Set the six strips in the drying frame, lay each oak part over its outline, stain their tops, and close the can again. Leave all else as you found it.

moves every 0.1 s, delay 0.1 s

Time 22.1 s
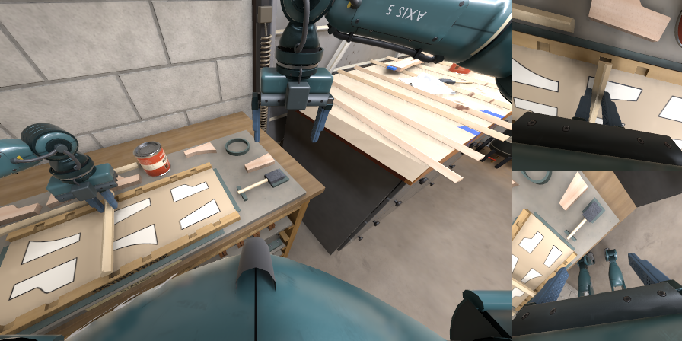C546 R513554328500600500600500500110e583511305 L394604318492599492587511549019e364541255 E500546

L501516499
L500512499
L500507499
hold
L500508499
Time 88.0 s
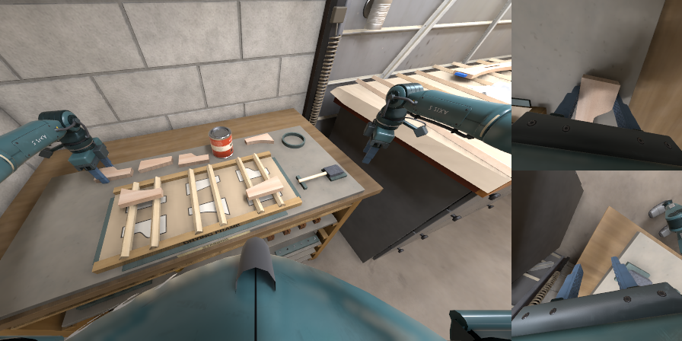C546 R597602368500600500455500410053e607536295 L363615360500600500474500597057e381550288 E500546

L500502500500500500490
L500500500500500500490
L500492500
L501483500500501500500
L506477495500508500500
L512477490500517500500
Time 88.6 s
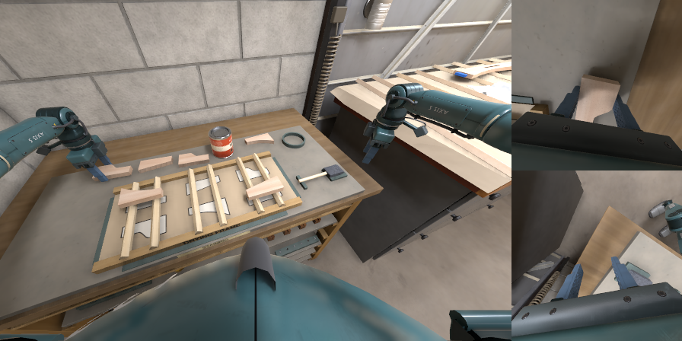C546 R597602368500600500455500410053e607536295 L363611360500600500475500597057e380548287 E500546

L519478484500527500500
L525479480500534499500
L527480478499538499500
L528481478499539500500
L529483478500539499500
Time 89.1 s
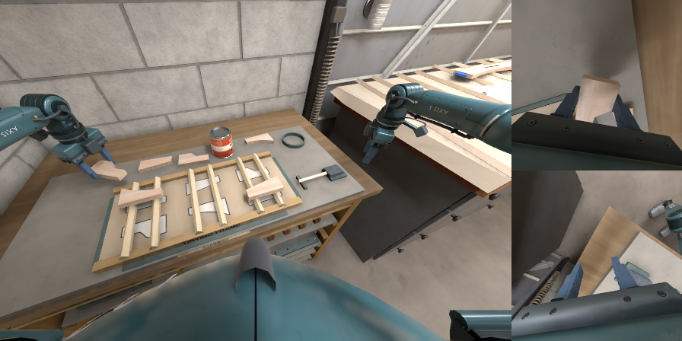C546 R597602368500600500455500410053e607536295 L373600351499600500528500596057e372544275 E500546

L528485478500538499500
L528487478499539499500
L528489478499539500500
L528492478500538500500
L528494477500538499500
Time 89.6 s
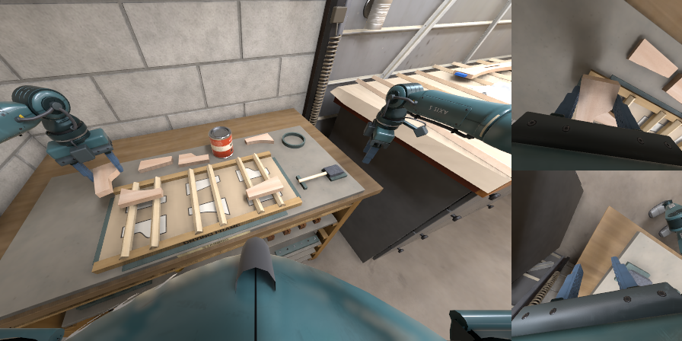C546 R597602368500600500455500410053e607536295 L389592338499600500586501552057e367541266 E500546

L527496477499538499500
L527498478499539500500
L528501478499539500500
L528503478500538499500e498496496
L528505478500538499500
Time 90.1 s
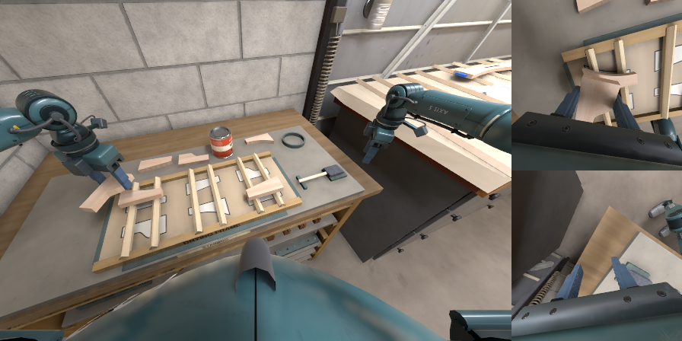C546 R597602368500600500455500410053e607536295 L404590326499600500598501480057e366541261 E500546

L527506478500538500500
L527508478499538500500
L527510478499538499500
L524512480500534499500
L519513483500527500500
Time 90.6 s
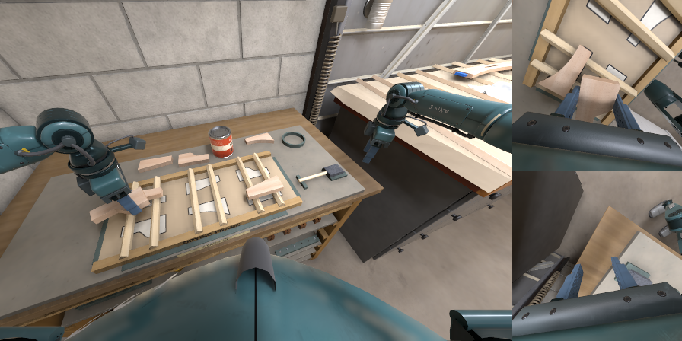C546 R597602368500600500455500410053e607536295 L419594313500600500559500419057e365540260 E500546

L512515489500517500500
L505516496500507500500
L502511499500502500500
L501505500500501500500
L500501500
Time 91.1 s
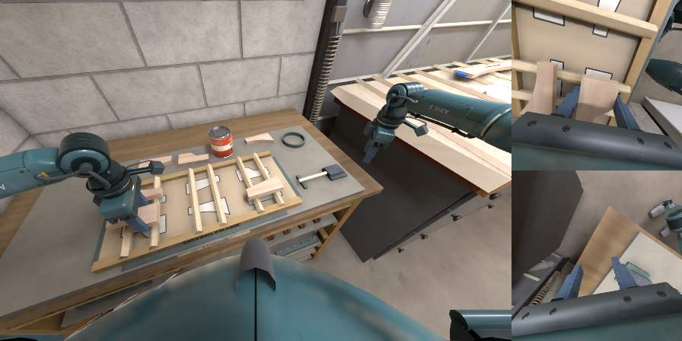C546 R597602368500600500455500410053e607536295 L425601308499600500534500406057e366543262 E500546

hold
hold
hold
L499504501
L499509501
L499511500
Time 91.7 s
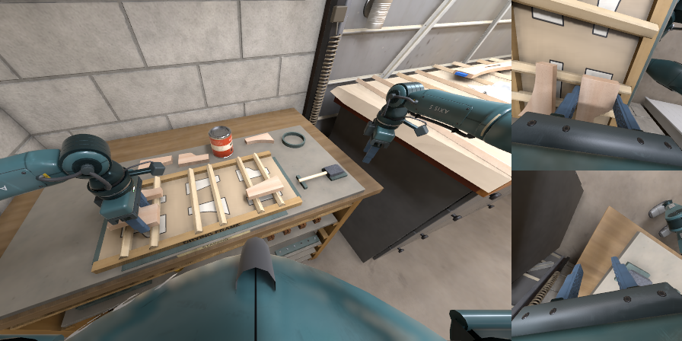C546 R597602368500600500455500410053e607536295 L425602309500600500534500406057e366543262 E500546

L499510500500501499500
L499506500
L499502500500500500513
hold
hold
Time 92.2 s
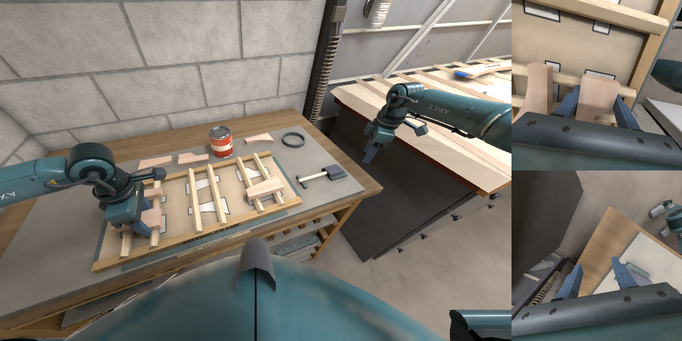C546 R597602368500600500455500410053e607536295 L424607309500600500533500406062e366544261 E500546

hold
L500499500
L500490501
L500479502500500500492
L497469509
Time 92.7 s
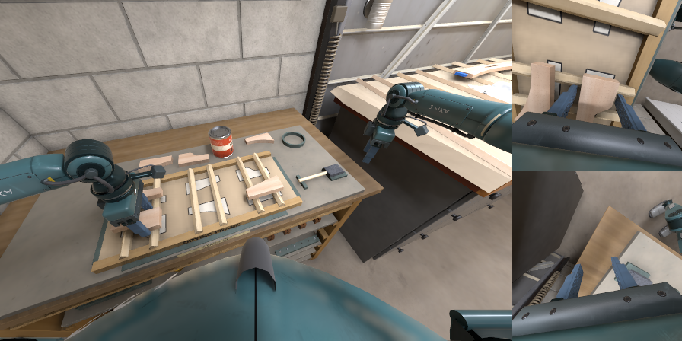C546 R597602368500600500455500410053e607536295 L424604309500600500533500406070e366543261 E500546

L492466519500501500500
L486474536500502500500e505493516
L481486550500502500500
L477496557500502500500
L476502558500502501500
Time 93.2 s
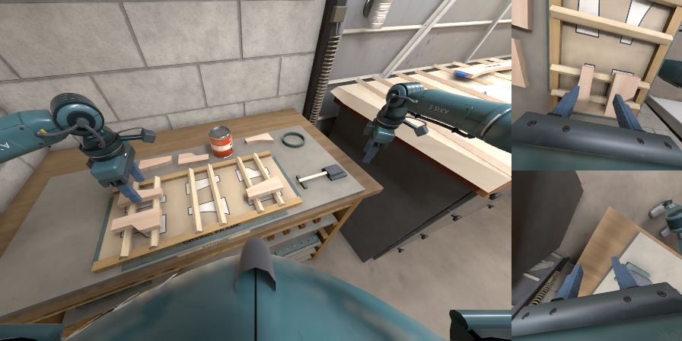C546 R597602368500600500455500410053e607536295 L417590327501600500531499405062e368540268 E500546

L476504559501502501500
L477506560501502500500
L477508559501502501500
L477510557501502501500
L480512548
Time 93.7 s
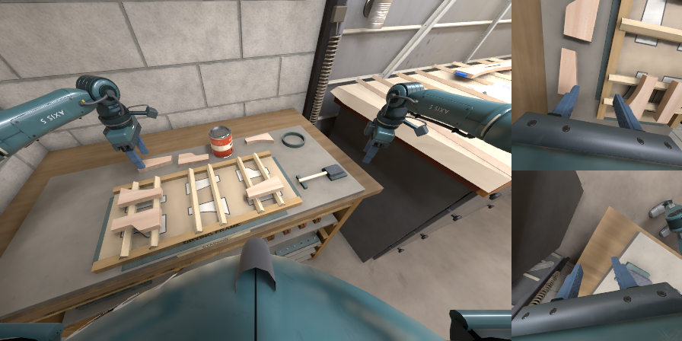C546 R597602368500600500455500410053e607536295 L405593359501600499527499404062e379543286 E500546

L485515537501501501500
L491517522
L496517509
L498512503
L499505501
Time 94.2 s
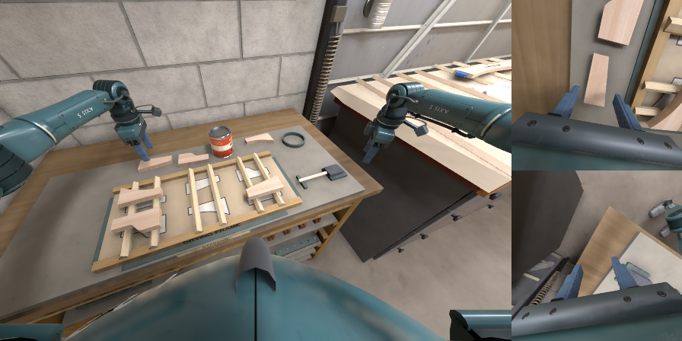C546 R597602368500600500455500410053e607536295 L400601373501600499526499403062e391545298 E500546

L500502500
hold
hold
hold
L501507499
L502515499
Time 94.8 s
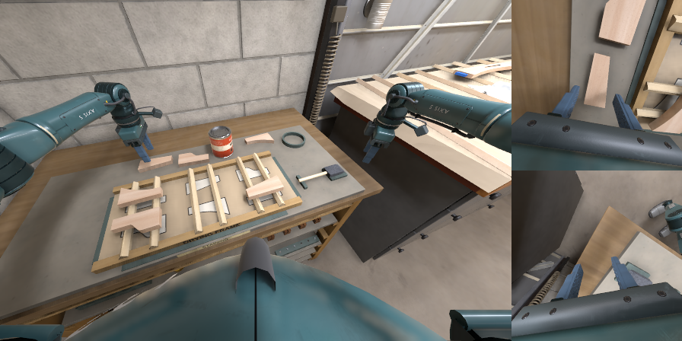C546 R597602368500600500455500410053e607536295 L400601373500600500526500403062e391545298 E500546

L502521499
L501522500
L500520499
L500516500
L501510500
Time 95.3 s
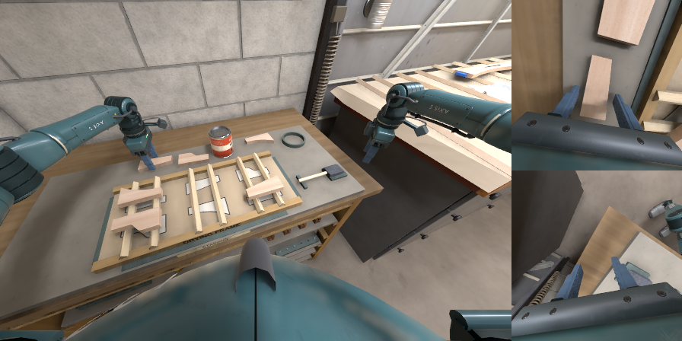C546 R597602368500600500455500410053e607536295 L400612373500600500526500403062e392550298 E500546

L501504500500501501460
L500501500500501501460
L500501500500500500460
L500501501500500500460
L499501500500500500490
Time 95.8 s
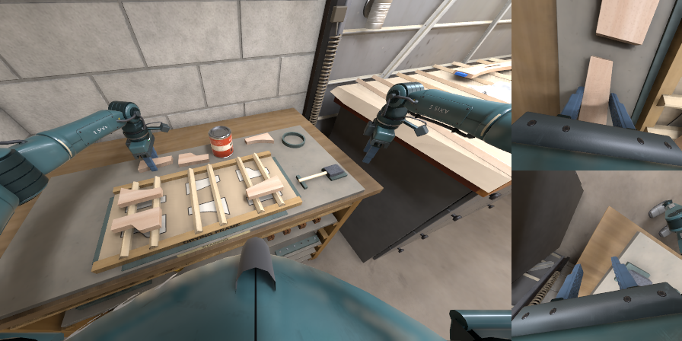C546 R597602368500600500455500410053e607536295 L400614373500600500525500403044e392551298 E500546

L500501500500500500490
L499499500500500500490
L500491500
L502482499
L510477495500499500500
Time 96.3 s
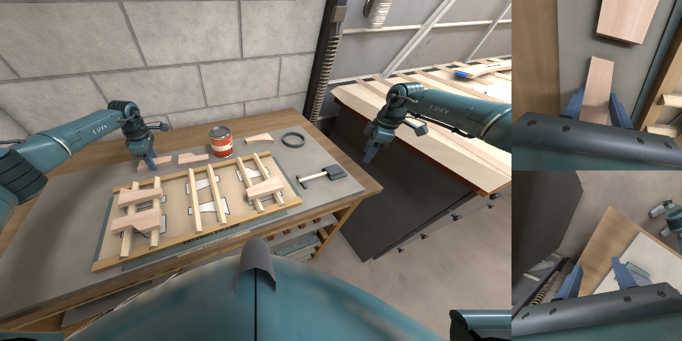C546 R597602368500600500455500410053e607536294 L400613372500600500525500403042e392550298 E500546

L521477490
L535476483500498499500e489489492
L547476477500497499500e490490492
L553480473e495494496
L555485473499498500500e500496500
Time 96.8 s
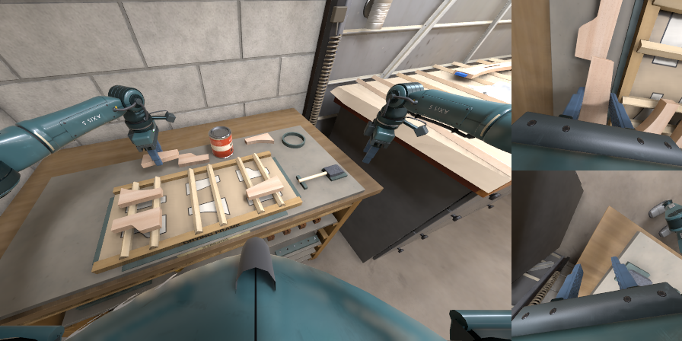C546 R597602368500600500455500410053e607536295 L415600365500600500528500404042e387545295 E500546

L557491472499497499500
L556497472499497499500
L549503475500497499500
L539508481
L523512489499499500500
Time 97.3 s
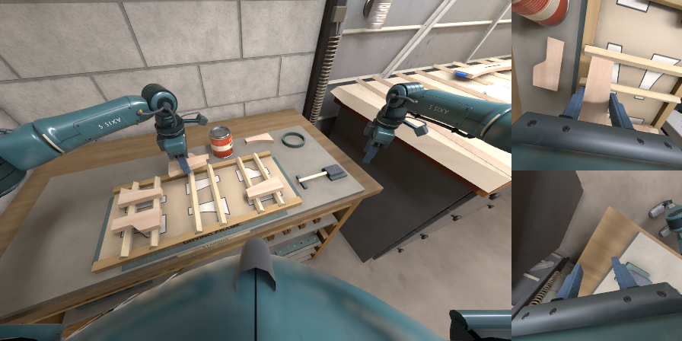C546 R597602368500600500455500410053e607536295 L444597350500600500533501406042e390545297 E500546

L509514496
L502510499
L500505499
L500502500
hold
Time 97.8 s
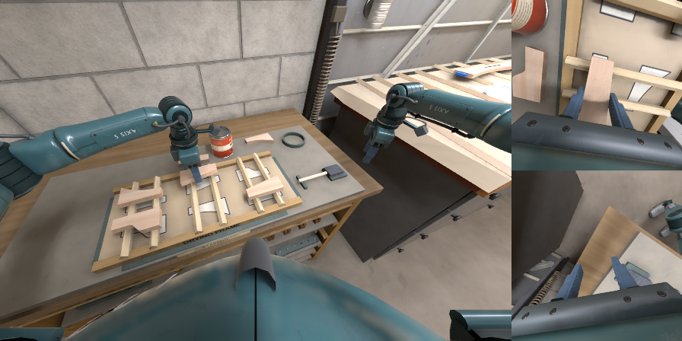C546 R597602368500600500455500410053e607536295 L450602347500600500534500406042e392548299 E500546

hold
hold
L500504500
L501508500501499500500
L501510500501498499500
L501509501
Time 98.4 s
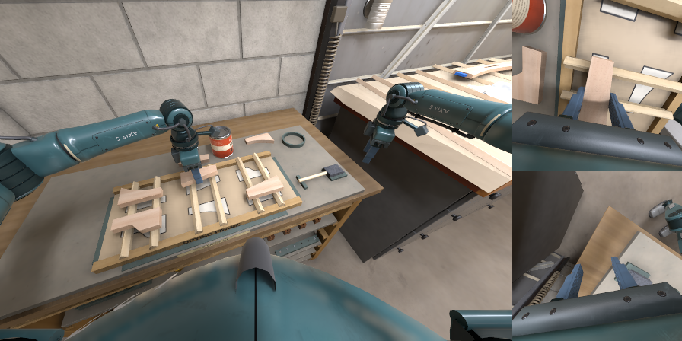C546 R597602368500600500455500410053e607536295 L450604347500600500534500406042e393549299 E500546

L500505501
L500502500500500500513
hold
hold
hold
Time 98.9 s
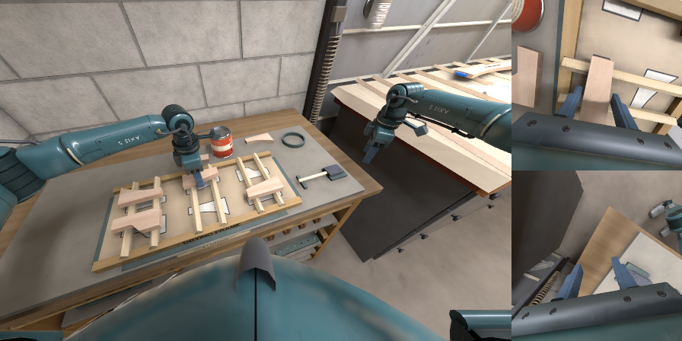C546 R597602368500600500455500410053e607536295 L450607348501600501535500406055e392550298 E500546

L500499500
L500491500
L499482501500500500520
L495475508
L489472517500501500500
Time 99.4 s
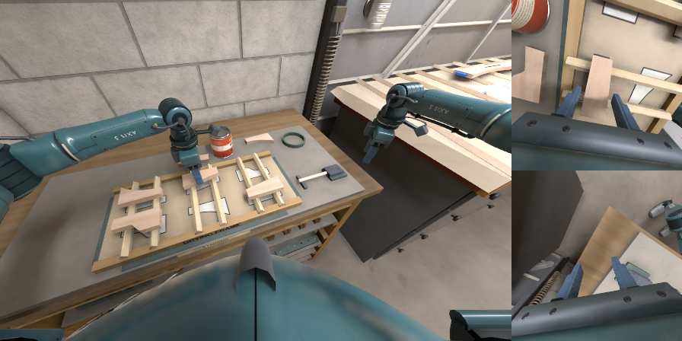C546 R597602368500600500455500410053e607536295 L450601348501600501535500406061e392548298 E500546

L481470530500503500500
L473473540500504501500
L469487545500504501500
L469504545500504500500
L473517540500504500500
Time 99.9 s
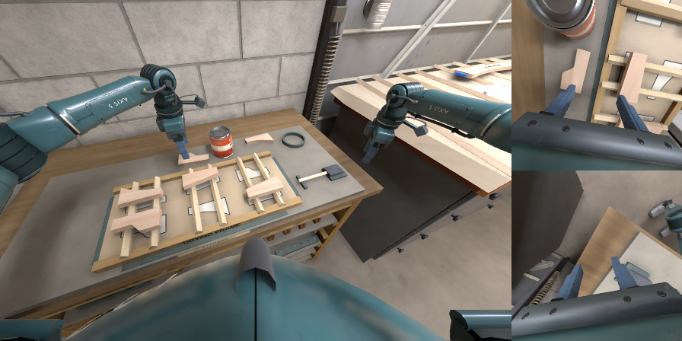C546 R597602368500600500455500410053e607536295 L437590367500600500530500405075e397542302 E500546

L479523530501503501500
L487524518501502501500
L495521507
L499513502
L500506501
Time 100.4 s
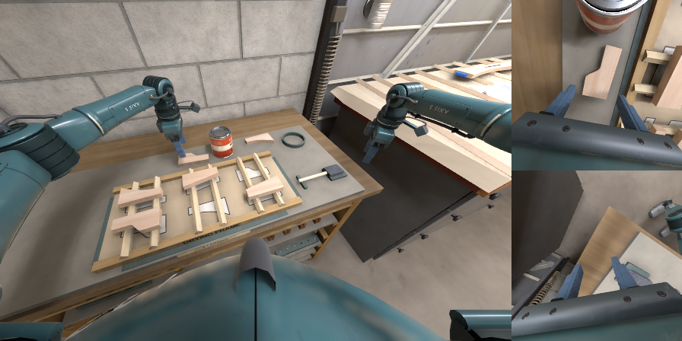C546 R597602368500600500455500410053e607536295 L430600379501600500526500403075e405545307 E500546

hold
L500501500
hold
hold
L501507500
L501516499
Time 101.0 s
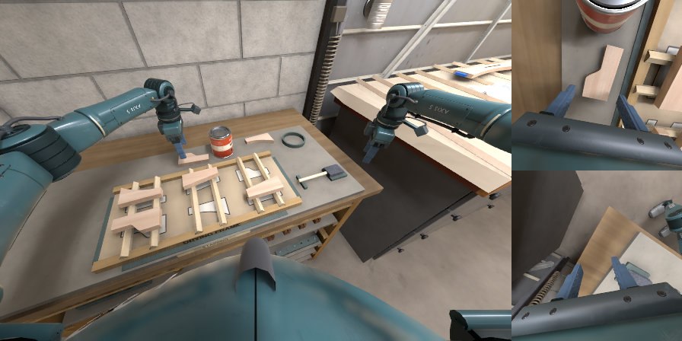C546 R597602368500600500455500410053e607536295 L430601379500600500526500403075e405546307 E500546

L501522499
L500523499
L500520500
L501516500
L501510500
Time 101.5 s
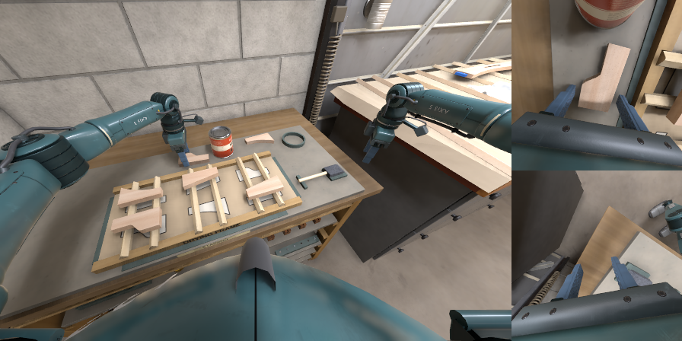C546 R597602368500600500455500410053e607536295 L430612379500600500526500404075e406550307 E500546

L500505500500500500460
L500501500500500500460
L500501500500500500460
L500501500500500500460
L499501500500500500460
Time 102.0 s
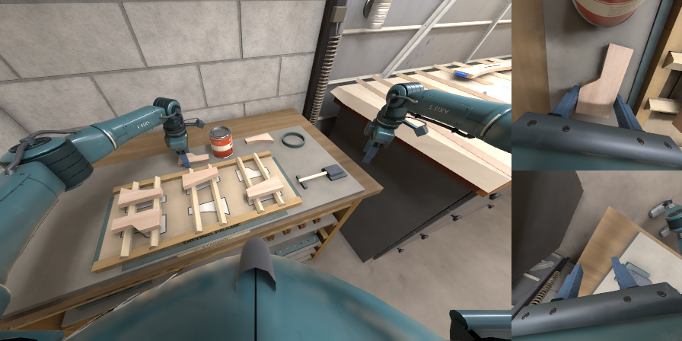C546 R597602368500600500455500410053e607536295 L430614379500600500526500403058e407552307 E500546

L499501500500500500490
L500499500500500500490
L500492500500500500490
L501483500
L508478495
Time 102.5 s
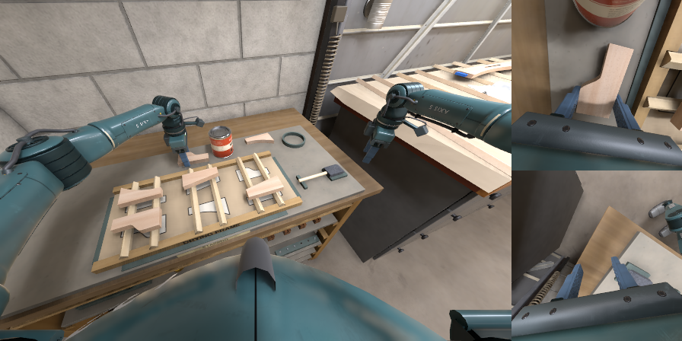C546 R597602368500600500455500410053e607536294 L430612378500600500526500403057e407551307 E500546

L518477488
L529478479500499500500
L540477471500498500500
L546477467500498500500
L548479467499498499500
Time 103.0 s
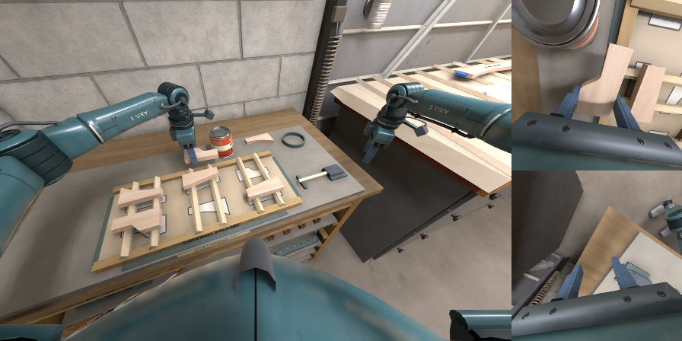C546 R597602368500600500455500410053e607536295 L445600368500600501528501404057e402547305 E500546

L552482471499498499500
L555486477499498500500
L559494489499498500500
L558502502500497499500
L550510509
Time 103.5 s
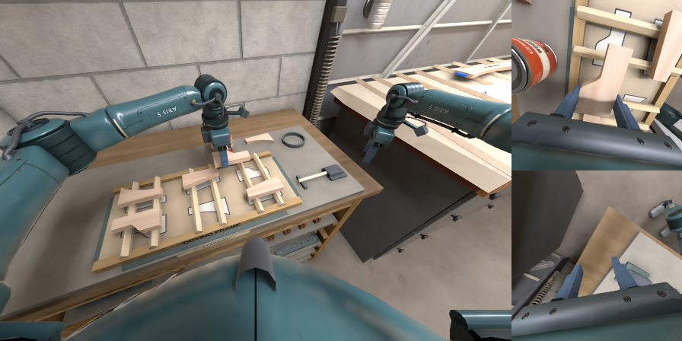C546 R597602368500600500455500410053e607536295 L474593357500600500532500405057e412545310 E500546

L537515510500498500500
L522517507
L508516503
L502511501
L500505501
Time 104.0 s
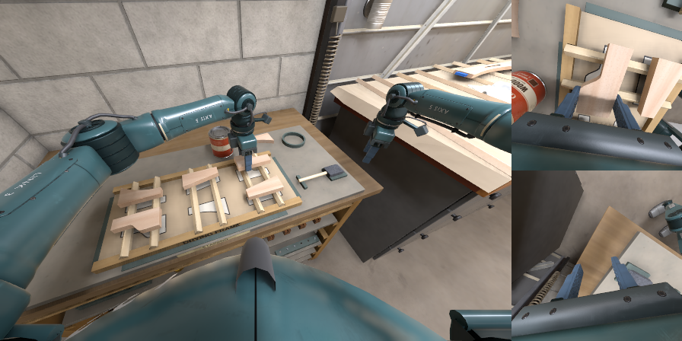C546 R597602368500600500455500410053e607536295 L488601360500600500534500406057e428548314 E500546

hold
L500500500
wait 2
L500504500
L499509499
L499511499501500500500
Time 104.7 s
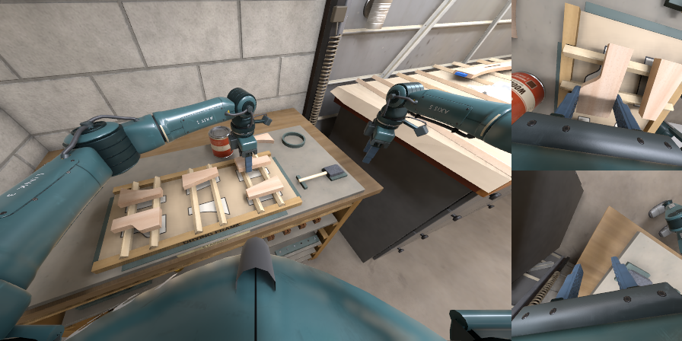C546 R597602368500600500455500410053e607536295 L489602360500600500534500406057e429548314 E500546

L500509500
L500506499
L501503499500500499513
L500501500
hold
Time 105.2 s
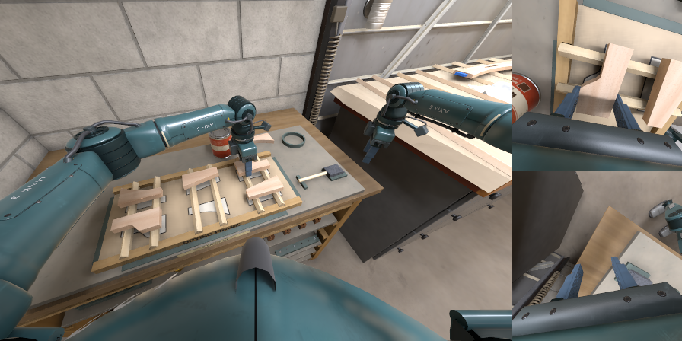C546 R597602368500600500455500410053e607536295 L488606360500600501534501406060e428551313 E500546

hold
L500499500
L500490500
L498480500500501500540
L488472502500503500500
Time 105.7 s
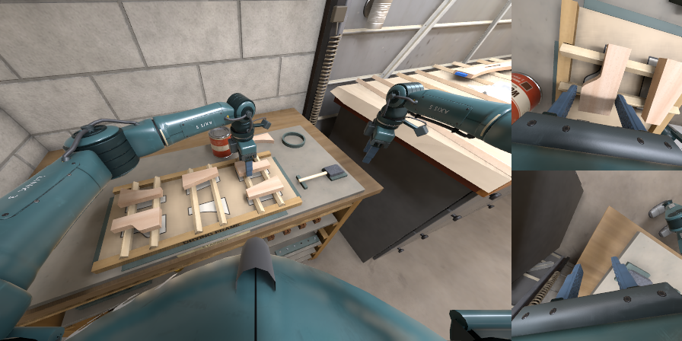C546 R597602368500600500455500410053e607536294 L488603360501600501534500406070e428550314 E500546

L476467505500505501500
L463465507500508501500
L454463508500510500500
L453463508500510500500
L456466507500510500500
